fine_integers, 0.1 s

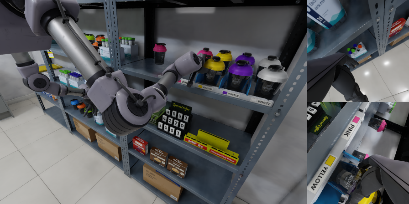R 574 -523 1334, 73 -64 -24, 66 75 -1, 89, tips 15 -6 124, 25 96 126, 5 99 125, -15 99 122, -38 92 108. L 330 263 858, -50 0 -87, -85 -18 49, 96, tips 15 12 123, 26 -105 124, 5 -106 125, -16 -106 122, -40 -102 103. Base. Camera -136 -672 1529, 71 49 -50, 58 -81 3
57368,-52304,133415,6472,17264,-5173,8902,1537,-634,12428,2500,9610,12562,500,9926,12532,-1541,9861,12203,-3761,9239,10781,32996,26267,85774,21152,-17655,-5647,9600,1503,1198,12309,2592,-10544,12443,500,-10620,12530,-1612,-10638,12166,-3973,-10204,10317,0,0,0

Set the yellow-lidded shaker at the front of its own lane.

57372,-52303,133425,6471,17263,-5172,8404,1537,-734,12428,2500,9210,12562,500,10026,12532,-1541,9961,12203,-3790,9172,10824,32994,26262,85775,21152,-17655,-5647,9600,1500,1195,12310,2591,-10540,12445,500,-10616,12531,-1612,-10638,12166,-3972,-10202,10319,-17,3,0
